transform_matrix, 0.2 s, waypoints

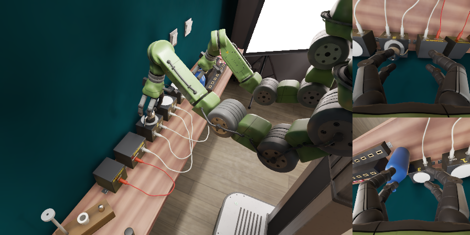R 551 -302 192, 33 -22 -92, 34 94 -10, 62, tips 18 -40 147, 18 38 147, -18 38 147, -18 -39 147. L 638 77 216, 18 10 -98, -7 99 9, 71, tips 19 43 146, 18 -44 147, -18 -43 147, -18 43 147. Base. Camera 276 621 766, 30 -67 -68, -91 -42 2
right matrix: -0.884 0.336 0.326 0.551 0.276 0.936 -0.218 -0.302 -0.378 -0.103 -0.920 0.192; gripper: 0.062; thumb: 0.018 -0.040 0.147; index: 0.018 0.038 0.147; middle: -0.018 0.038 0.147; ring: -0.018 -0.039 0.147
left matrix: -0.981 -0.071 0.180 0.638 -0.053 0.994 0.099 0.077 -0.186 0.087 -0.979 0.216; gripper: 0.071; thumb: 0.019 0.043 0.146; index: 0.018 -0.044 0.147; middle: -0.018 -0.043 0.147; ring: -0.018 0.043 0.147
base: 0.000 0.000 0.000

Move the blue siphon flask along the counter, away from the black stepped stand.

right matrix: -0.816 0.419 0.399 0.532 0.324 0.902 -0.285 -0.309 -0.479 -0.103 -0.871 0.207; gripper: 0.094; thumb: 0.018 -0.058 0.147; index: 0.018 0.057 0.147; middle: -0.018 0.057 0.147; ring: -0.018 -0.058 0.147
left matrix: -0.989 -0.058 0.137 0.652 -0.049 0.996 0.072 0.057 -0.141 0.065 -0.988 0.221; gripper: 0.072; thumb: 0.019 0.044 0.146; middle: -0.018 -0.044 0.147; ring: -0.018 0.044 0.147
